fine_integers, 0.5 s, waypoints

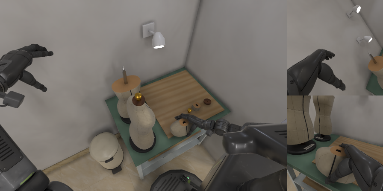R 291 -268 771, 35 46 -82, 94 -22 28, 96, tips 15 -9 124, 21 119 115, 2 106 124, -16 102 121, -29 116 93. L 642 144 1317, 33 -47 -82, -47 67 -58, 96, tips 15 12 123, 21 -106 124, 4 -106 125, -13 -107 122, -28 -104 102. Base. Camera 164 170 1640, 44 -41 -80, -72 -70 -3
29086,-26753,77112,-21817,-18784,-8957,9600,1516,-870,12384,2089,11928,11548,168,10560,12373,-1615,10155,12053,-2902,11636,9302,64198,14418,131733,-8528,27001,-8530,9600,1503,1198,12309,2111,-10567,12423,396,-10621,12529,-1256,-10689,12155,-2815,-10438,10221,0,0,0

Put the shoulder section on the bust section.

33552,-27930,78869,-21811,-18806,-8969,6717,1022,2406,12722,2127,11885,11659,300,9240,12507,-1472,8711,12215,-2805,11675,9264,64263,14369,131696,-8532,27007,-8536,9600,1501,1195,12310,2112,-10562,12425,397,-10615,12531,-1257,-10692,12153,-2815,-10435,10223,-13,3,5
